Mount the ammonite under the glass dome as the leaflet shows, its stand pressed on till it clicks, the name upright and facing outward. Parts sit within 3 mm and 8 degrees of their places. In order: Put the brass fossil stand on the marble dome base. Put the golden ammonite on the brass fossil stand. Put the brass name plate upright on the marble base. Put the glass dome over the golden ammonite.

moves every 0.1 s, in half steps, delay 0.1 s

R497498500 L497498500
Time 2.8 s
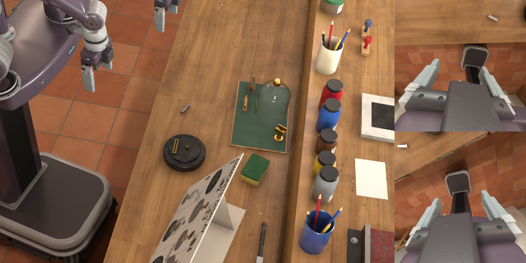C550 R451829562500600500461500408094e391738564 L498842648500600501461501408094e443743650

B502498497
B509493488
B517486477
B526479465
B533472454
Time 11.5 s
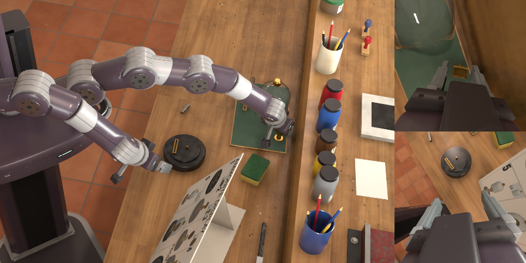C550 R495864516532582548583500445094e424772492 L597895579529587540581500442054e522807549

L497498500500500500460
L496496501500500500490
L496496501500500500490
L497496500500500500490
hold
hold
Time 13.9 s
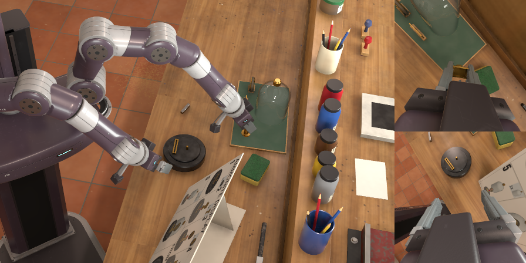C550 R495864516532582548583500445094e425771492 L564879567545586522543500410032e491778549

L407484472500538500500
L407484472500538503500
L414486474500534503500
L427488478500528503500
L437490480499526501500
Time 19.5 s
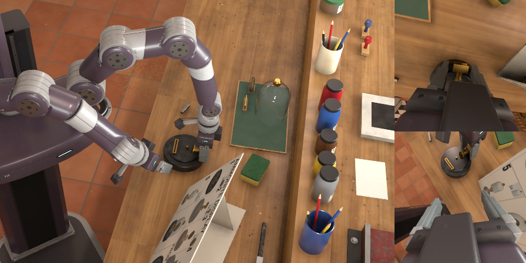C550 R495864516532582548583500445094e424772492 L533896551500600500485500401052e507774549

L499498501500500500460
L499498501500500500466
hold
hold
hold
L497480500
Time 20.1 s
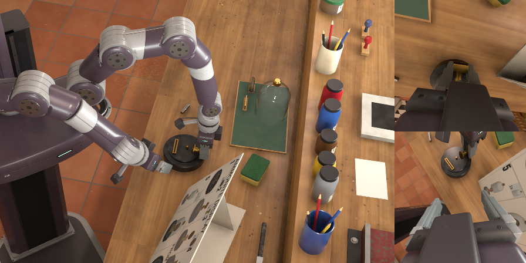C550 R495864516532582548583500445094e424772492 L533896551500600500485500401032e507774549

L498462504501504499500
L501454516499514499500
L501458530497524500500
L503474538497532497500
L506490544497536497500
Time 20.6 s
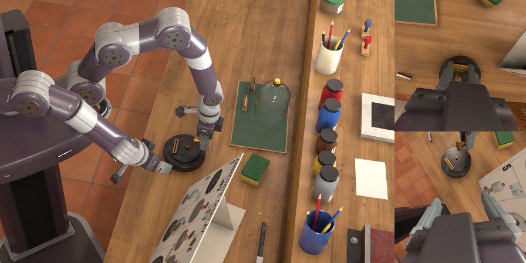C550 R495864516532582548583500445094e424772492 L534887557501600498470499405032e503767552

L506500544497538497500
L505502543496538496500
L505504540496538496500
L505504540497538497500
L505504540497538497500
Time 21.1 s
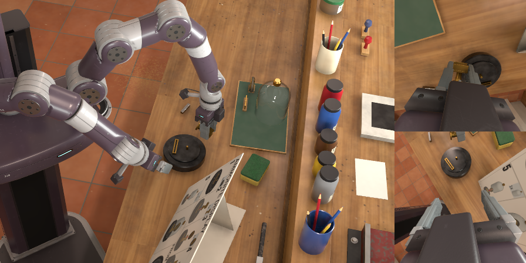C550 R495864516532582548583500445094e424772492 L536889568502600494439496421032e503770561

L503502538497538497500
L503502538496538496500
L503504538496538496500
L503504538497538497500
L503502538497538497500
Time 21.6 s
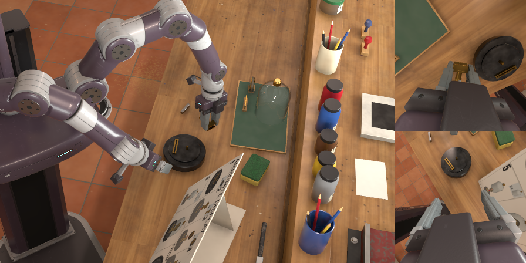C550 R495864516532582548583500445094e424772492 L537890578502599489416496446032e502773569

L503502538497538497500
L505502540496538496500
L505504540496538496500
L503504541496538496500
L502504540497538497500
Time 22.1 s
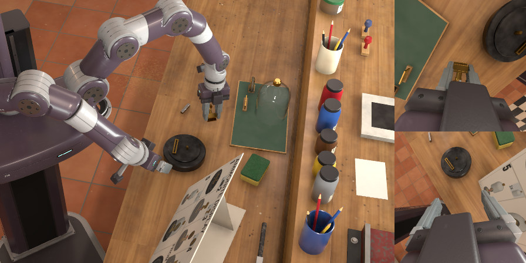C550 R495864516532582548583500445094e424772492 L539892588500599485402497478032e503778576

L503504541497538497500
L505504543499538496500
L503508541496536496500
L503518538496534496500
L503530535497530497500
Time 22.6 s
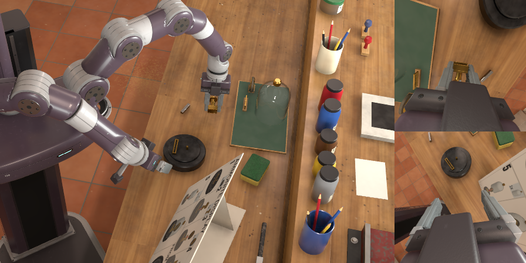C550 R495864516532582548583500445094e424772492 L540895599497598481401499512032e503785583

L502536526500520497500
L501532513501510499500
L497526503
L499518499
L497510497
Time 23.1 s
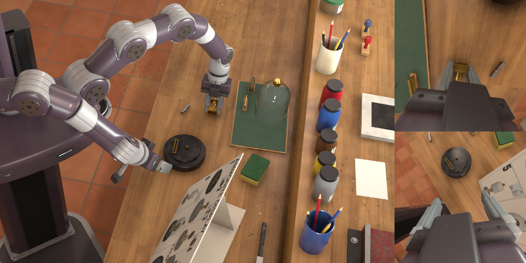C550 R495864516532582548583500445094e424772492 L540903603496598482402500522032e505794586

hold
hold
hold
L497496500500500500520
hold
hold
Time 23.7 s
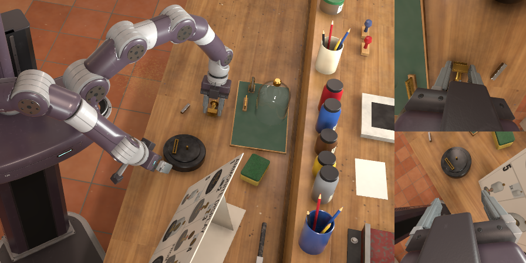C550 R495864516532582548583500445094e424772492 L540903603496598482402500522052e505794586

L499498499
L500494500506500497500
L500486500516500496500
L497478500526500495500
L496476501533500494500
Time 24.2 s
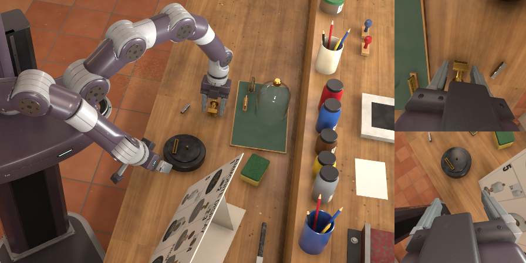C550 R495864516532582548583500445094e424772492 L540901603498600491402500522052e505789583

L496476501536500491500
L497480500536500494500
L499484499536500494500
L497488497536500494500
L496490496534500492500
